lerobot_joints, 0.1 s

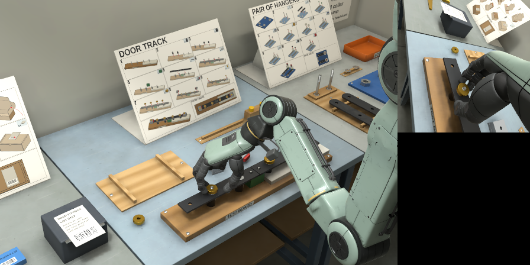R joints 3 -1 117 32 -95 -52, 484 100 931, 0 1 -100, 53 85 0, 37, tips 21 37 146, 32 95 150, 8 91 151, -13 49 78. Torso joints 736. Base. Camera -367 664 1812, 71 -41 -57, -48 -88 4
{"j1.pos": 2.7, "j2.pos": -0.8, "j3.pos": 117.3, "j4.pos": 32.1, "j5.pos": -95.0, "j6.pos": -51.5, "grip.pos": 32, "thumb_x.pos": 20.7, "thumb_y.pos": 37.4, "thumb_z.pos": 146.3, "index_x.pos": 31.9, "index_y.pos": 94.9, "index_z.pos": 150.0, "middle_x.pos": 7.6, "middle_y.pos": 91.3, "middle_z.pos": 150.5, "ring_x.pos": -13.3, "ring_y.pos": 48.5, "ring_z.pos": 77.6, "t1.pos": 735.7, "forward.pos": 0.0, "left.pos": 0.0, "turn_left.pos": 0.0}

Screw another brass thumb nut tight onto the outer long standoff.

{"j1.pos": -0.2, "j2.pos": -6.3, "j3.pos": 122.9, "j4.pos": 23.1, "j5.pos": -87.1, "j6.pos": -35.7, "grip.pos": 3, "thumb_x.pos": 23.2, "thumb_y.pos": 62.3, "thumb_z.pos": 137.1, "index_x.pos": 28.8, "index_y.pos": 72.1, "index_z.pos": 145.9, "middle_x.pos": 7.6, "middle_y.pos": 68.2, "middle_z.pos": 143.0, "ring_x.pos": -13.3, "ring_y.pos": 48.5, "ring_z.pos": 74.2, "t1.pos": 735.7, "forward.pos": 0.0, "left.pos": 0.0, "turn_left.pos": 0.0}
